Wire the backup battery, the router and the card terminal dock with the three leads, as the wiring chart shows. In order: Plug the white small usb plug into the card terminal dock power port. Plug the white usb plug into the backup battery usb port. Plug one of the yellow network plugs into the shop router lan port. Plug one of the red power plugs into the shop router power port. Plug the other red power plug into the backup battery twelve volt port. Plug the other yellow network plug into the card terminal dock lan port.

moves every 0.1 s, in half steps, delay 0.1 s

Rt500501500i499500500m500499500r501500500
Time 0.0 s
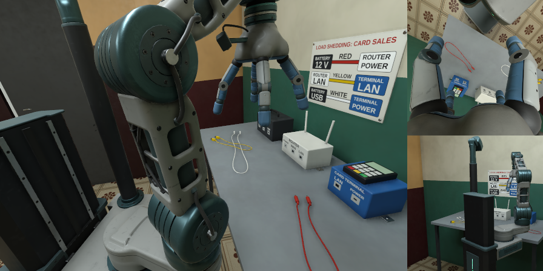C522 R527528351500600500517500599160t500407658i593500658m500593658r407500658e481499310

Rt500509501i498500500m500498500r502500500
Rt500531507i480500506m500480506r513500504
Rt500534506i480500506m500480506r513500504
Rt500532502i479500505m500479505r513500503
Rt500520498i479500503m500484502r509500501
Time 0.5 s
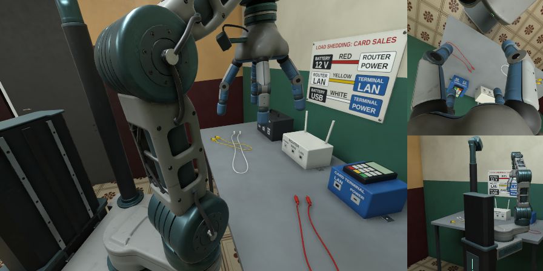C522 R527528351500600500517500599129t500432663i580500662m500580662r416500660e481499310

Rt500515496i479500502m500488501r507500501
Rt500513495i479500501m500490500r508500500
Ri479500499m500491499r507500500
Ri479500498m500493499r507500500
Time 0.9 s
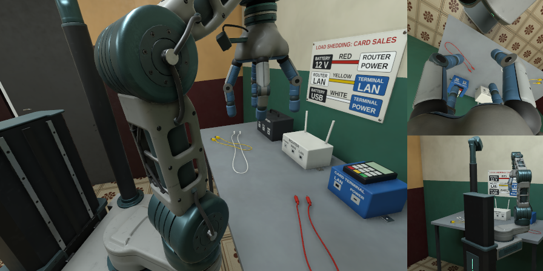C522 R527528351500600500517500598088t500456660i556500665m500564664r426500662e481499310

Ri480500497m500493499r507500499
Ri480500496m500493499r507500500
Ri480500494m500493498r506500499
Ri481500494m500494498r506500499
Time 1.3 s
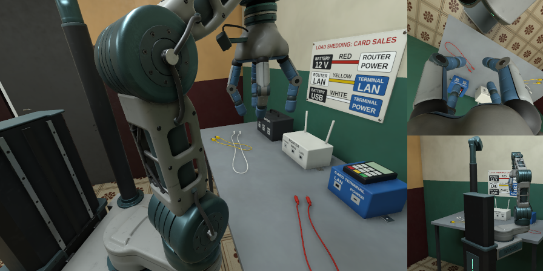C522 R527528351500600500517500598075t500461658i533500662m500555663r435500661e481499310

Ri481500492m500494498r506500498
Ri482500491m500494498r506500498 B500500503
Ri483500490m500494497r506500498 B500500509
Ri483500489m500494497r506500498 B500500516
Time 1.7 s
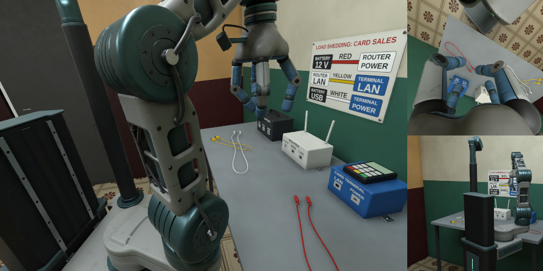C522 R527528351500600500517500599068t500461658i510500654m500547660r442500660e481499310

Ri484500488r505500498 B500500522
Ri485500487r503500499 B500500527
Ri486500487 B500500532
R499500502i487500486 B500500537
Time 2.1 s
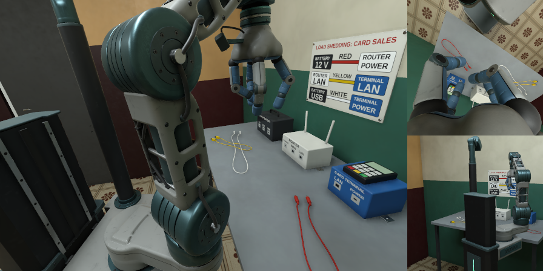C522 R526528357500600500511500599062t500461658i491500641m500542658r448500658e482499313

Ri491500488 B500500542
Ri494500490 B500500547
Ri497500492 B500500552
Ri498500493 B500500556
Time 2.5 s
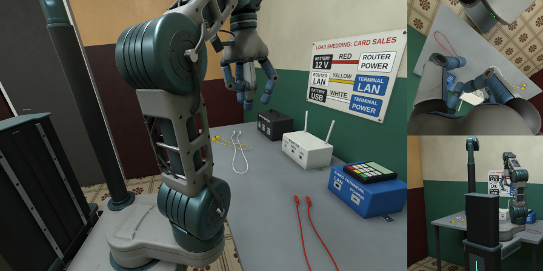C522 R522528367500600500500500600062t500461658i479500628m500541657r448500657e484499319

Ri498500493 B500500560
Ri499500493 B500500564
Ri499500493 B500500568
Ri499500493 B500500571
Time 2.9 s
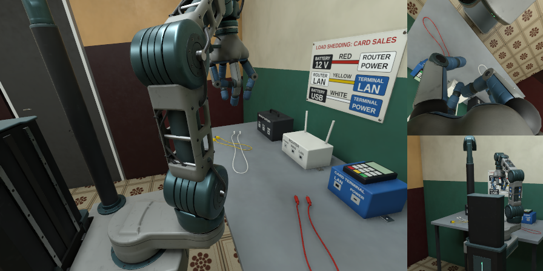C522 R514528385500600500480500598062t500461658i476500618m500541657r448500657e486499329

Ri500500493 B500500574
Ri500500493 B500500577
R498500501i500500493 B500500580
Ri500500493 B500500581
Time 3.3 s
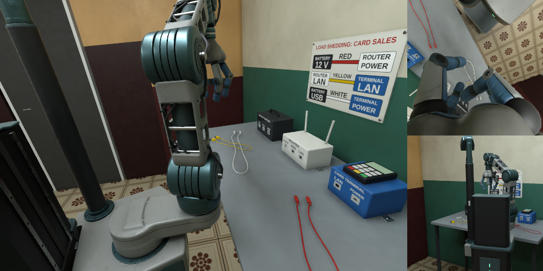C522 R500528402500600500458500591062t500461658i476500610m500541657r448500657e485499341

Ri500500493 B500500583
Ri501500493 B500500584
B500500585
B500500584
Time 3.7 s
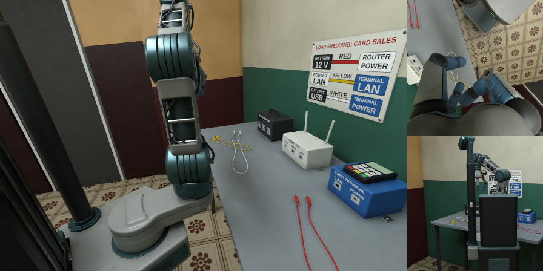C522 R480528417500600500437500578062t500461658i476500601m500541657r448500657e482499355

B500500584
B500500584
B500500583
B500500582
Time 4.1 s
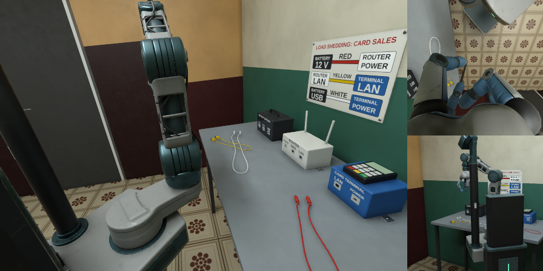C522 R457528427500600500419500559062t500461658i476500599m500541657r448500657e474499367

B500500580
B500500578
B500500575
B500500572
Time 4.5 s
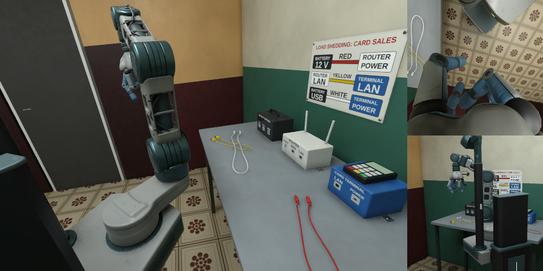C522 R433528430500600500407500537062t500461658i476500599m500541657r448500657e465499376

B500500569
B500500565
B500500561
R502500501 B500500557
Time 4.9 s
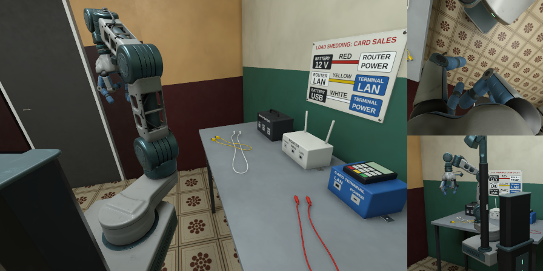C522 R413528428500600500401500516062t500461658i476500599m500541657r448500657e455499382

B500500552
B500500547
B500500542
B500500538
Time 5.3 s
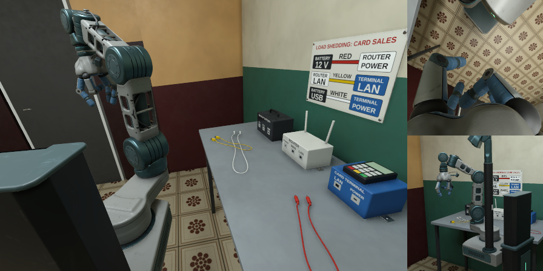C522 R398528424500600500400500500062t500461658i476500599m500541657r448500657e447499385

B500500533
B500500527
B500500521
R502500501 B500500515
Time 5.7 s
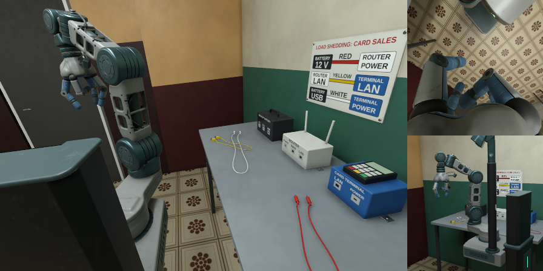C522 R389528420500600500401500490062t500461658i476500599m500541657r448500657e441499386

B500500509
B500500504
B505500501
B514500500
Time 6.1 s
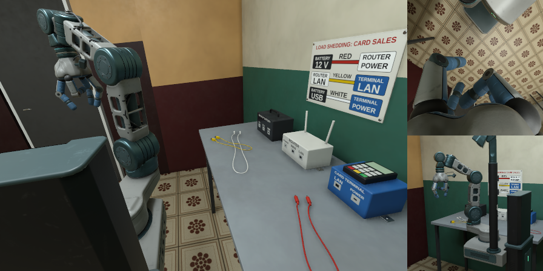C522 R386528418500600500401500486062t500461658i476500599m500541657r448500657e439499387

R500500503 B524500499
B533500499
B542500499
B550500500
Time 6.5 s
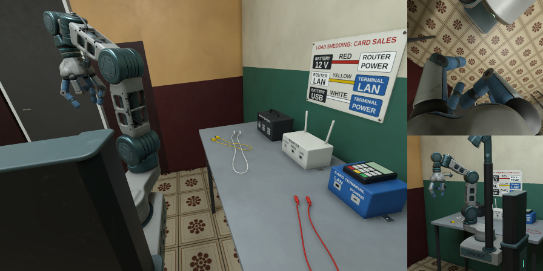C522 R385527428500600500401500487062t500461658i476500599m500541657r448500657e438499396

B556500500
B561500500
B565500499
B567500499
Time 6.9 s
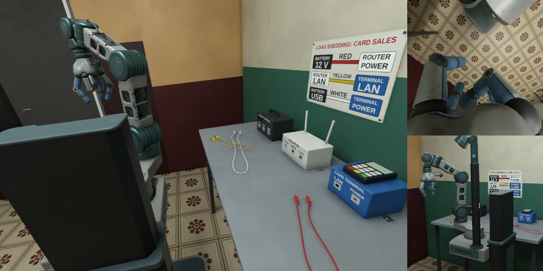C522 R382527448500600500401500487062t500461658i476500599m500541657r448500657e435499420

B566500500
R500500500 B564500500
B561500500
B557500500
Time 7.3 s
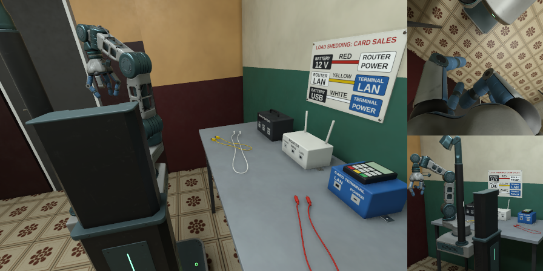C522 R378527481500600500401500487062t500461658i476500599m500541657r448500657e431499449

B550500500
B542500500
B533500500
B524500500
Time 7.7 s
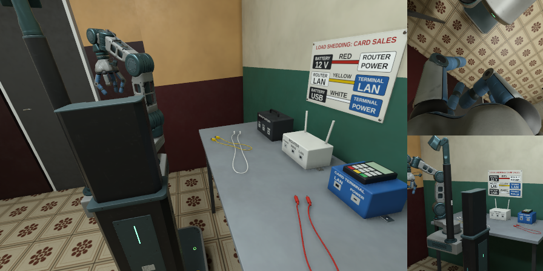C522 R375528504500600500401500487062t500461658i476500599m500541657r448500657e428499472

B514500500
B505500499
B501500493
B503500484
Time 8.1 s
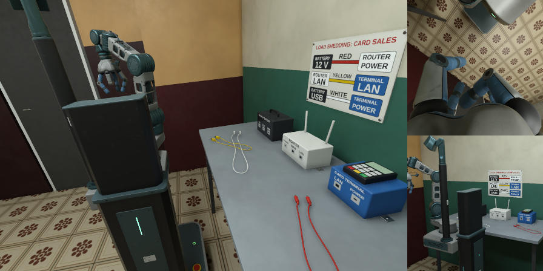C522 R374528511500600500401500487062t500461658i476500599m500541657r448500657e427499479

B505500475
R502500504 B507500466
B509500458
R502500501 B511499451
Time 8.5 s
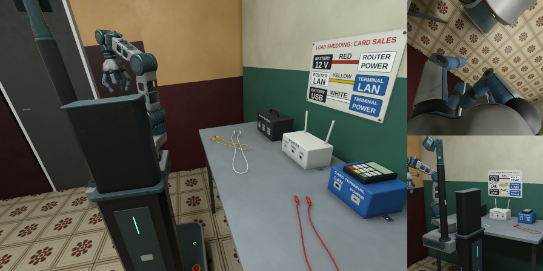C522 R379527515500600500400500494062t500461658i476500599m500541657r448500657e431499480

B513499444
B514499438
R502500501 B515499433
B516499429
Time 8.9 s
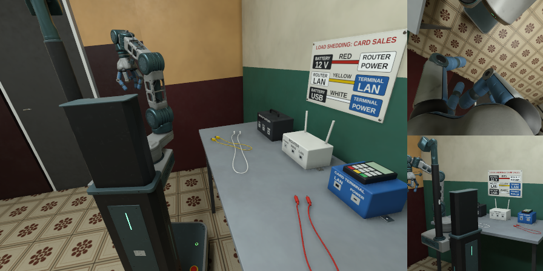C522 R395527527500600500401500511062t500461658i476500599m500541657r448500657e440499483

B517499425
B518499422
B519498420
B518498419
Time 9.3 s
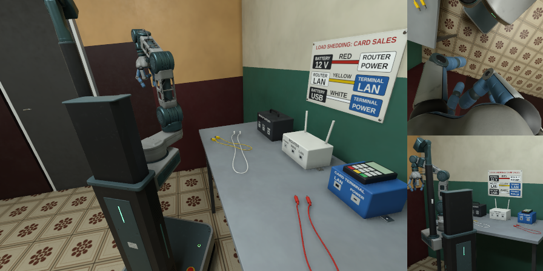C522 R419528537500600500406500533062t500461658i476500599m500541657r448500657e452499484

B518498421
B518498423
B517499425
B516499429
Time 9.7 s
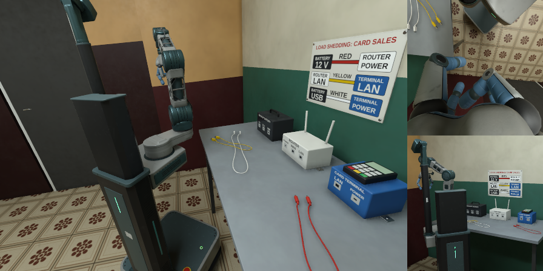C522 R446527542500600500417500555062t500461658i476500599m500541657r448500657e466499483

B516499433
B515499437
B513499443
B511499450
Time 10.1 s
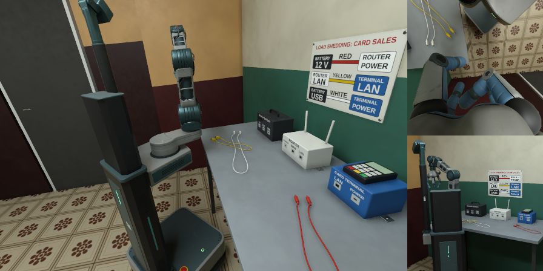C522 R470528541500600500430500572062t500461658i476500599m500541657r448500657e477499479

B509499458
B507499466
B506499475
R497500499 B504499483
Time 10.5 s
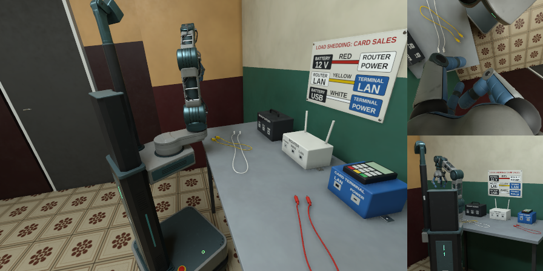C522 R485528537500600500440500580062t500461658i476500599m500541657r448500657e483499475

R498500501 B502499492
hold
hold
hold
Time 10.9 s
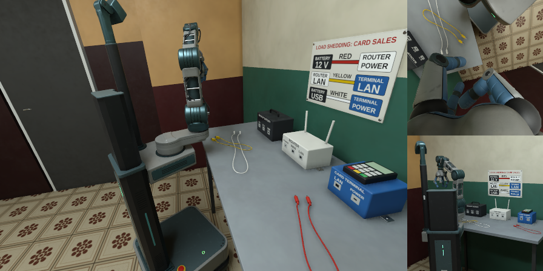C522 R488527536500600500443500582062t500461658i476500599m500541657r448500657e484499474

B500500500
E490500
E468500
E436500
E404500
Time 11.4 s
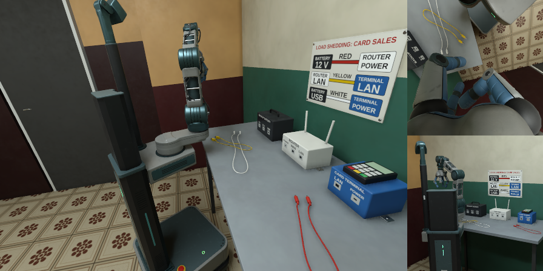C522 R488528536500600500443500582062t500461658i476500599m500541657r448500657e484499474

E378499
E360499
E353499
E356500
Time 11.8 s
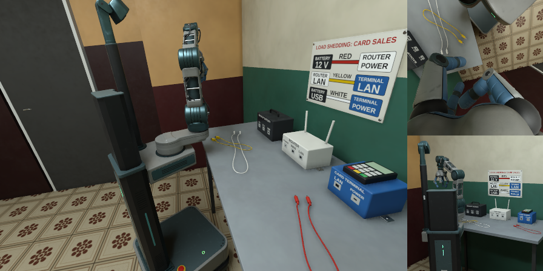C522 R488528536500600500443500582062t500461658i476500599m500541657r448500657e484499474

E371500
E396500
E429500
hold
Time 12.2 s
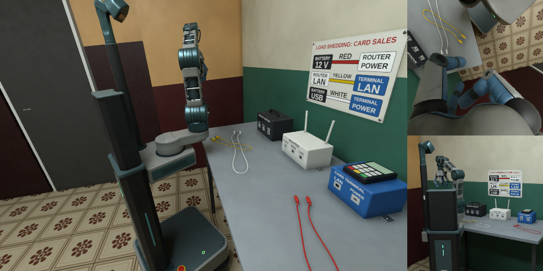C522 R488528536500600500443500582062t500461658i476500599m500541657r448500657e484499474

hold
hold
hold
hold
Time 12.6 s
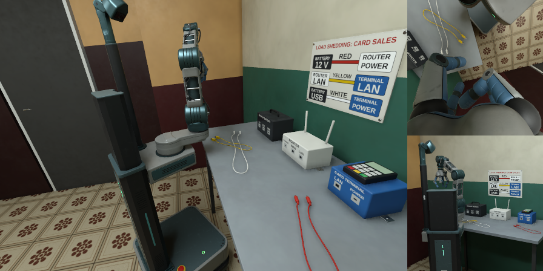C522 R488528536500600500443500582062t500461658i476500599m500541657r448500657e484499474

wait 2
Rr512500501
Rr507500503
Rr519500496
Rr519500495
Rr519500495
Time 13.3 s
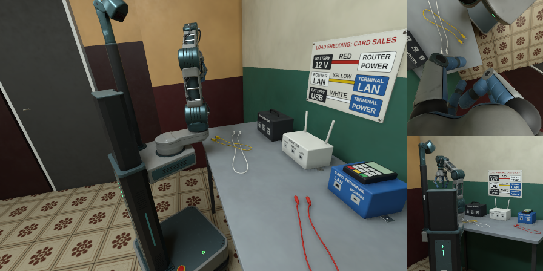C522 R488528536500600500443500582062t500461658i476500599m500541657r457500659e484499474

Rr518500493
Rr517500492
Rr517500492
Rr516500490
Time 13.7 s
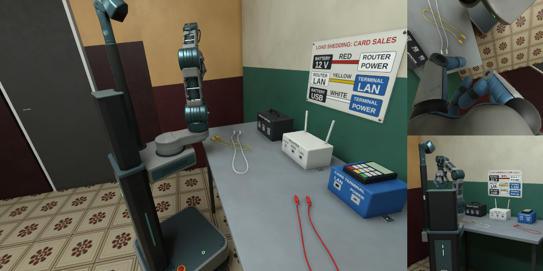C522 R488528536500600500443500582062t500461658i476500599m500541657r481500651e484499474

Rr515500490
Rr514500490
Rr512500492
Rr511500492
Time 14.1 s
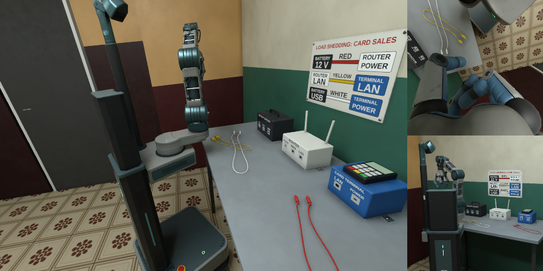C522 R488528536500600500443500582062t500461658i476500599m500541657r499500640e484499474

Rr511500492
Rr510500492e488502502
Rr510500492e480504503
Re477504506
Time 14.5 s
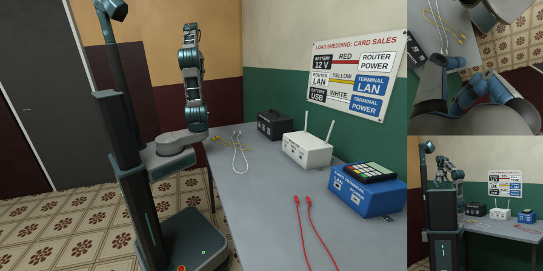C522 R488527536500600500443500582062t500461658i477500598m500541657r511500631e483499474

Re477504506
Re473504508
Re471504508
Re469504509
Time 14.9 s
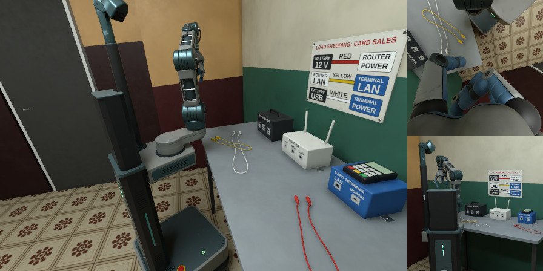C522 R488528536500600500443500582062t500461658i477500597m500541657r515500628e478500475

R507506505500504498500e473502512
R522518515500512498500
R545538530497522496500
R569556544497534496500
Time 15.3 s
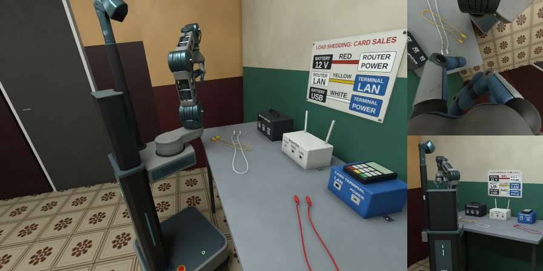C522 R490529537500600500446500584062t500461658i477500597m500541657r515500628e474500477

R583570552497540496500
R588578550500544498500
R591584539500546500500
R592588531502546502500
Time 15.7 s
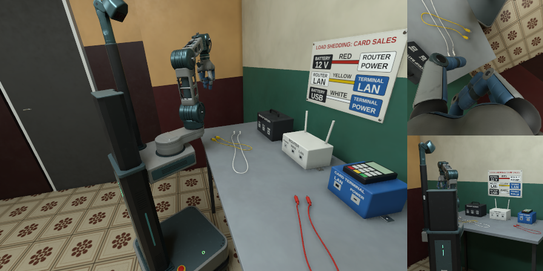C522 R506543547501600497471503596061t500461658i477500597m500541657r515500628e477499486

R588590521503546506500e537502543
R582586510503546510500e538506541
R575584503506546511500
R574590495506550515500
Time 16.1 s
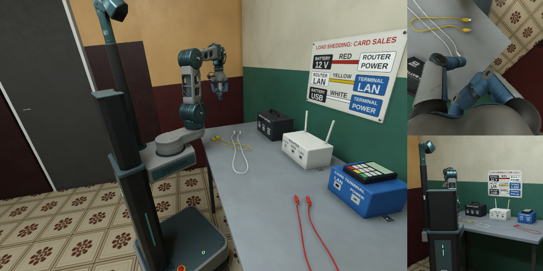C522 R524562552496600498503502600061t500461658i477500597m500541657r515500628e485499496

R573594487507554519500
R566594482509556523500
R557590477512558525500
R549582473512558527500
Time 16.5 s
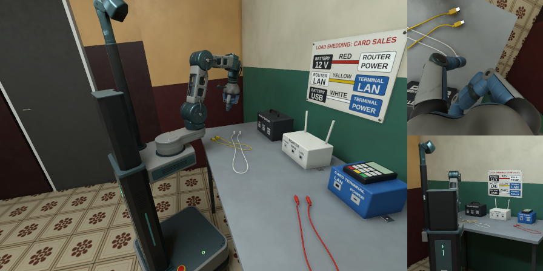C522 R538581550482598506540502592061t500461658i477500597m500541657r515500628e499503500

R540574472512558529500
R533564475515556530500
R528556474515556532500
R526546474517556532500
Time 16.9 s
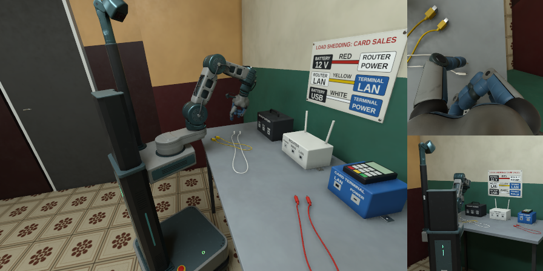C522 R547597545469592524573507568061t500461658i477500597m500541657r515500628e515509497

R525538476517554532500
R523530476517554532500
R521526481517552532500
R518518483516544526500
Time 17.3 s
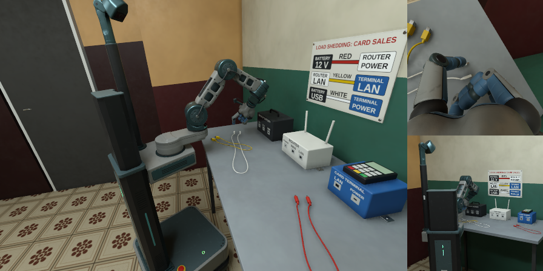C522 R552605541463580547591521537061t500461658i477500597m500541657r515500628e527516488

R512512486513532520500
R505506493508518511500
hold
R500500500
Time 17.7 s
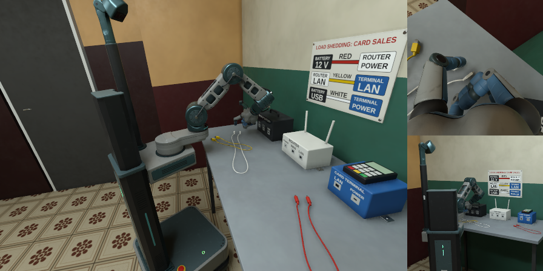C522 R554608539465569563593532516061t500461658i477500597m500541657r515500628e532520481

hold
Rt500502500m500497500
Rt500507500m500492502
Rm500492502
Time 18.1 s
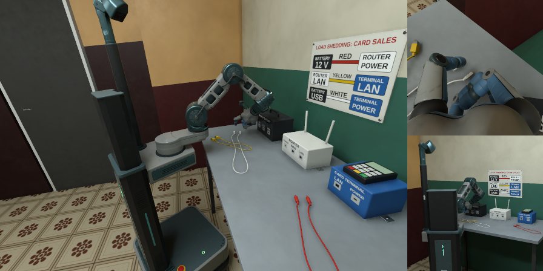C522 R554608539465569563593532516061t500461658i477500597m500541657r515500628e533520480

Rm500490501
Rm500488499
Rm500487498
Rm500486497
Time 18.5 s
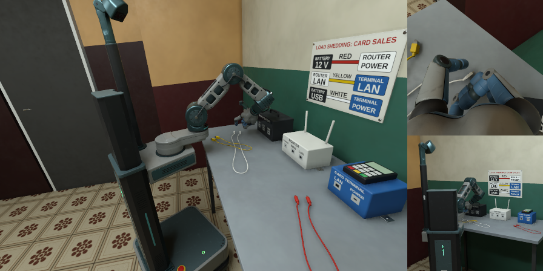C522 R554608539465569563593532516043t500468658i477500597m500530659r515500628e532520480

Rm500486496
Rm500487496
Rm500487495
Rm500487495
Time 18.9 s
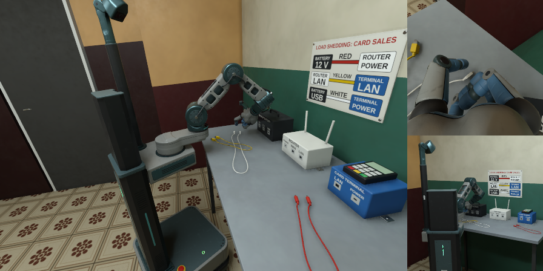C522 R554608539465569563593532516027t500468658i477500597m500514655r515500628e532520480

Rm500487494
Rm500491496
hold
R500502500
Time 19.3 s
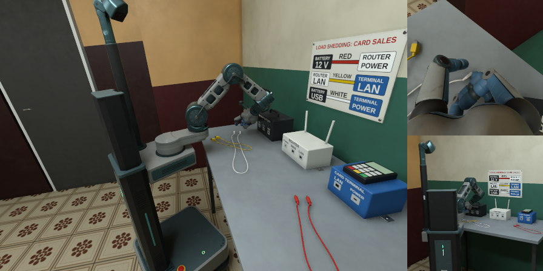C522 R554608539465569563593532516013t500468658i477500597m500500649r515500628e532520480

R500510500
R502520498
R503532495498502500500
R503540495498504500500
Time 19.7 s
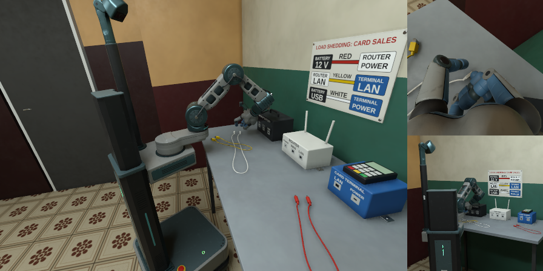C522 R554610539465569563593532516012t500468658i477500597m500499649r515500628e533521481

R501538496500504500500
R502528498
R502514498
hold
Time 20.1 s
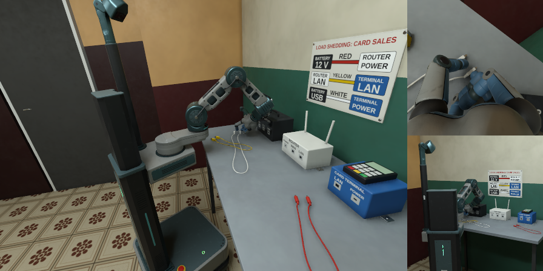C522 R555618538466569564593533514012t500468658i477500597m500499649r515500628e536524480

hold
R500500500
R500504500
R500506500
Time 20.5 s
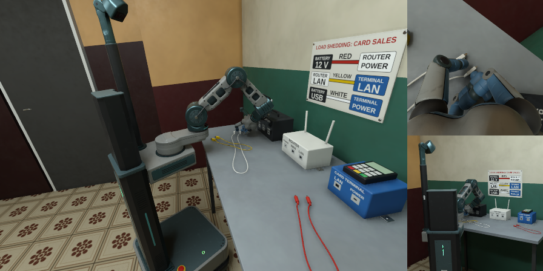C522 R555618538466569564594532514012t500468658i477500597m500499649r515500628e536524480

R500510500
R500514500
R500514500
R500510500
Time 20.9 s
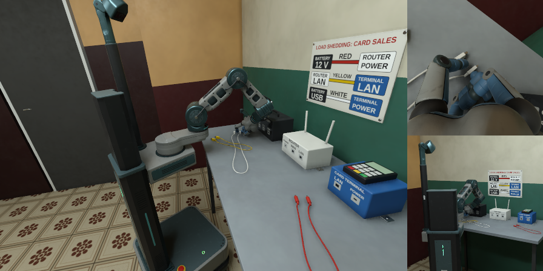C522 R555621538466569564594532514012t500468658i477500597m500499649r515500628e537525480

R500506500
hold
hold
hold
Rt500515500
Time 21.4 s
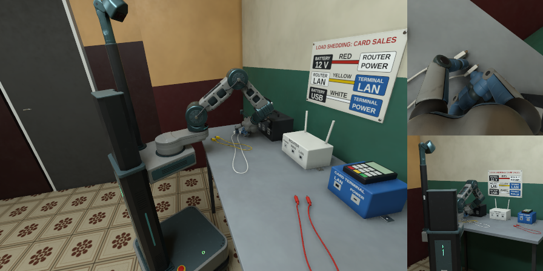C522 R555622538466569564594532514012t500468658i477500597m500499649r515500628e538526480

hold
Rt500514500
Rt500511499m500498499
Rt500516496m500496497
